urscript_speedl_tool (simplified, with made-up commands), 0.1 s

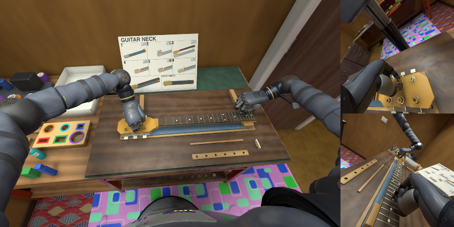R 326 561 403, -32 94 -12, -94 -33 -6, 0, tips 21 44 80, 19 39 121, 6 43 75, -10 40 66, -22 39 60. L -159 570 335, 1 100 0, -40 0 92, 1, tips 16 -35 124, 16 -58 124, 7 -45 63, -10 -43 56, -22 -42 50. Base. Head -9 54. Camera 1492, 0 81 59, 100 0 0

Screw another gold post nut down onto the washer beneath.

right: speedl(in_tool([0.000, 0.000, 0.000, 0.00, 0.00, 0.00]), a=5)
right: rq_move(254)
right: set_thumb([0.000, 0.000, 0.000])
right: set_index([0.000, 0.000, 0.000])
right: set_middle([0.000, 0.000, 0.000])
right: set_ring([0.000, 0.000, 0.000])
right: set_little([0.000, 0.000, 0.000])
left: speedl(in_tool([0.000, 0.000, 0.000, 0.00, 0.00, 2.00]), a=5)
left: rq_move(255)
left: set_thumb([0.000, 0.000, 0.000])
left: set_index([0.000, 0.000, 0.000])
left: set_middle([0.000, 0.000, 0.000])
left: set_ring([0.000, 0.000, 0.000])
left: set_little([0.000, 0.000, 0.000])
set_base([0.000, 0.000, 0.00])
set_head([0.00, 0.00])
